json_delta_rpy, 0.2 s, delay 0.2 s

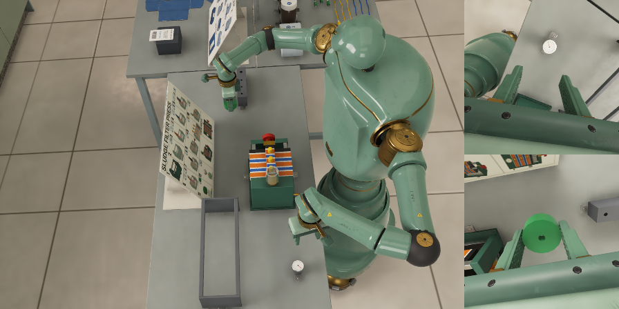R 434 -317 180, -1 -2 -100, -20 -98 2, 51. L 370 337 237, 0 0 -100, 100 -1 0, 56. Base. Camera 668 910 1584, -10 -57 -81, -96 27 -7

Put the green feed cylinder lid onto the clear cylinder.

{"right": {"position": {"x": -7.9, "y": 46.0, "z": 15.6}, "rotation": {"roll": 0.2, "pitch": -0.1, "yaw": 16.5}, "grip": 0.38}}
